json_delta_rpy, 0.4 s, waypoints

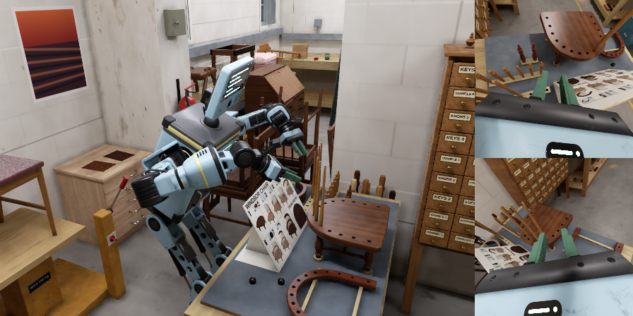R 578 -280 1205, 67 55 -50, 63 -77 -1, 30. L 468 223 1081, 69 -33 -64, -44 -90 0, 24. Base. Camera 890 -1379 1755, -40 83 -39, 91 42 -2

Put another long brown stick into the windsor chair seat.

{"right": {"position": {"x": -0.1, "y": 0.0, "z": 0.4}}, "left": {"position": {"x": -7.7, "y": 74.4, "z": -47.8}, "rotation": {"roll": -0.4, "pitch": 0.4, "yaw": 0.0}}, "base": {"forward": -0.1, "left": -0.1, "turn_left": 0.0}}
